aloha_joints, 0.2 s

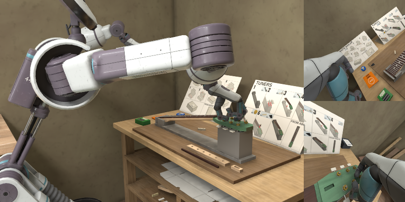R joints 133 44 -113 117 57 -93 118, 717 -208 173, 5 -5 -100, 73 -69 7, 5, tips 24 40 133, 26 77 136, 9 54 92. L joints 115 97 -67 121 85 -73 26, 562 517 351, 0 0 -100, -100 0 0, 42, tips 22 -16 147, 21 -101 148, 9 -55 93. Torso joints 426. Base. Camera -19 -1274 566, 33 92 -23, 94 -35 -4
[2.005, 1.694, -1.172, 2.116, 1.480, -1.266, 0.455, 0.35, 0.022, -0.016, 0.147, 0.021, -0.101, 0.148, 0.009, -0.055, 0.093, 2.327, 0.771, -1.981, 2.049, 0.995, -1.618, 2.065, 0.04, 0.024, 0.040, 0.133, 0.026, 0.077, 0.136, 0.009, 0.054, 0.092, 0.426, 0.000, 0.000, 0.000]

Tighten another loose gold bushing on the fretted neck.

[2.005, 1.693, -1.171, 2.117, 1.479, -1.268, 0.457, 0.35, 0.021, -0.016, 0.147, 0.021, -0.101, 0.148, 0.009, -0.055, 0.092, 2.345, 0.832, -1.977, 2.068, 0.953, -1.501, 1.878, 0.04, 0.024, 0.040, 0.133, 0.026, 0.077, 0.136, 0.009, 0.054, 0.092, 0.426, 0.000, 0.000, -0.001]
